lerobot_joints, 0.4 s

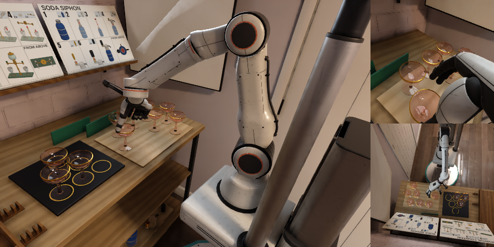R joints -15 11 120 -71 45 119, 643 44 153, 31 15 -94, 45 -90 0, 113, tips 21 -1 177, 34 133 178, 9 133 178, -14 57 94, -30 55 85. Torso joints 538. Base. Camera -103 612 699, 51 -70 -50, -77 -63 11
{"j1.pos": -15.1, "j2.pos": 10.7, "j3.pos": 119.9, "j4.pos": -71.1, "j5.pos": 44.9, "j6.pos": 118.5, "grip.pos": 83, "thumb_x.pos": 21.2, "thumb_y.pos": -0.7, "thumb_z.pos": 176.9, "index_x.pos": 33.9, "index_y.pos": 133.1, "index_z.pos": 178.2, "middle_x.pos": 8.8, "middle_y.pos": 133.2, "middle_z.pos": 178.2, "ring_x.pos": -13.8, "ring_y.pos": 57.0, "ring_z.pos": 93.9, "little_x.pos": -30.0, "little_y.pos": 55.2, "little_z.pos": 84.6, "t1.pos": 537.7, "forward.pos": 0.0, "left.pos": 0.0, "turn_left.pos": 0.0}

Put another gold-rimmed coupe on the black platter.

{"j1.pos": -15.2, "j2.pos": 12.6, "j3.pos": 121.2, "j4.pos": -74.3, "j5.pos": 43.1, "j6.pos": 123.8, "grip.pos": 75, "thumb_x.pos": 21.3, "thumb_y.pos": 4.4, "thumb_z.pos": 176.9, "index_x.pos": 33.8, "index_y.pos": 127.0, "index_z.pos": 178.2, "middle_x.pos": 8.8, "middle_y.pos": 126.9, "middle_z.pos": 178.2, "ring_x.pos": -13.9, "ring_y.pos": 57.1, "ring_z.pos": 93.3, "little_x.pos": -30.5, "little_y.pos": 55.7, "little_z.pos": 84.4, "t1.pos": 537.7, "forward.pos": 0.0, "left.pos": 0.0, "turn_left.pos": 0.0}
